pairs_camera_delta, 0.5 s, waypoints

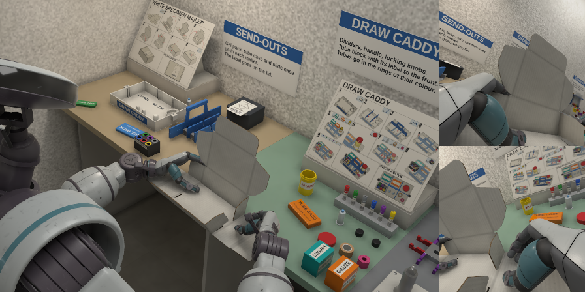R 81 246 1583, -58 14 80, 72 -35 59, 28, tips 21 33 153, 30 83 154, 7 81 153. L -59 117 1751, 79 60 -15, -61 73 -32, 59, tips 27 -19 153, 29 -99 155, 6 -99 154. Base. Camera 1963, 7 -83 -56

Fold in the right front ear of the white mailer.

R: position x=-2 y=+9 z=+5 rotation rx=-0.8 ry=-0.3 rz=+0.2 grip=+2 thumb thumb_x=+1 thumb_y=-1 thumb_z=+0 index index_x=+0 index_y=+0 index_z=+0 middle middle_x=-2 middle_y=+3 middle_z=+3 | L: position x=-6 y=-2 z=-13 rotation rx=+0.0 ry=-1.3 rz=+2.6 grip=+3 thumb thumb_x=-5 thumb_y=+2 thumb_z=+0 index index_x=+1 index_y=+1 index_z=+0 middle middle_x=+0 middle_y=+0 middle_z=+0 | base forward=+0 left=+0 turn_left=+0.0
